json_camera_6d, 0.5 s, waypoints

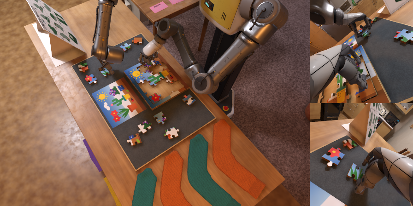R -269 -190 1283, -1 49 87, -63 -68 37, 30, tips 14 18 122, 16 83 124, 7 47 80, -11 44 71. L -37 -235 1292, -1 50 87, 82 -49 29, 26, tips 15 -22 122, 17 -79 124, 7 -49 68, -11 -47 60. Base. Camera 1896, 0 -49 -87
{"right": {"position": [-0.269, -0.190, 1.283], "rotation": [-0.776, 0.549, -0.311, -0.631, -0.681, 0.373], "gripper": 0.030, "thumb": [0.014, 0.018, 0.122], "index": [0.016, 0.083, 0.124], "middle": [0.007, 0.047, 0.080], "ring": [-0.011, 0.044, 0.071]}, "left": {"position": [-0.037, -0.235, 1.292], "rotation": [-0.568, -0.718, 0.402, 0.823, -0.488, 0.291], "gripper": 0.026, "thumb": [0.015, -0.022, 0.122], "index": [0.017, -0.079, 0.124], "middle": [0.007, -0.049, 0.068], "ring": [-0.011, -0.047, 0.060]}, "base": [0.000, 0.000, 0.000]}

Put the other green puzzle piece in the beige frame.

{"right": {"position": [-0.269, -0.185, 1.294], "rotation": [-0.776, 0.549, -0.311, -0.631, -0.681, 0.372], "gripper": 0.030, "thumb": [0.014, 0.018, 0.123], "index": [0.016, 0.083, 0.124], "middle": [0.007, 0.047, 0.079], "ring": [-0.011, 0.043, 0.071]}, "left": {"position": [-0.037, -0.232, 1.297], "rotation": [-0.568, -0.722, 0.396, 0.823, -0.486, 0.294], "gripper": 0.010, "thumb": [0.016, -0.035, 0.119], "index": [0.019, -0.066, 0.119], "middle": [0.007, -0.048, 0.068], "ring": [-0.011, -0.047, 0.060]}, "base": [0.000, 0.000, 0.000]}
